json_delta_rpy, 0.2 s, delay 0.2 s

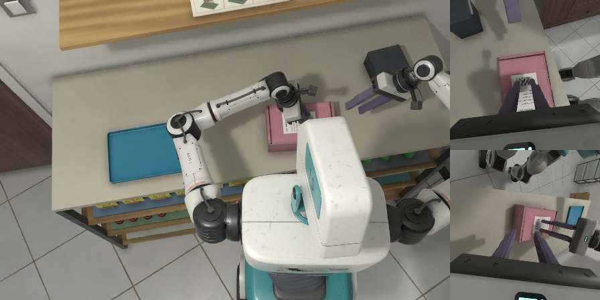R 463 -191 1004, -3 59 -81, -5 81 59, 50. L 456 -41 939, 2 -42 -91, -100 -5 0, 30. Base. Camera -186 132 2240, 38 7 -92, 2 -100 -7

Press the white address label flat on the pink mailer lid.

{"left": {"position": {"x": -0.1, "y": -0.1, "z": -5.0}}}
